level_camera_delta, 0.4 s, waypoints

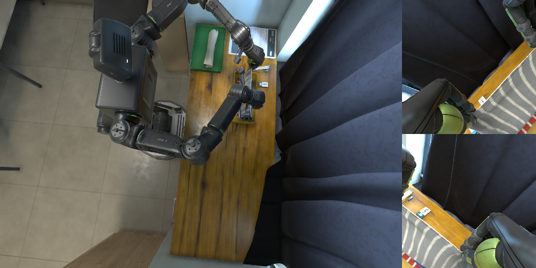R 252 948 366, -2 99 14, 100 1 5, 0, tips 14 42 124, 21 49 125, 3 52 127, -12 47 122, -27 49 109. L 265 957 550, 2 100 3, -96 1 28, 0, tips 14 -43 124, 21 -52 126, 4 -49 124, -13 -46 122, -28 -49 110. Base. Camera 1922, 0 98 20, 100 0 0

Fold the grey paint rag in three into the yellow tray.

R484516501500500500500t504521490i499487494m501492495r500501500l500500500 L484515501500500500500t503478490i498515494m500505498r500500500 B500500500
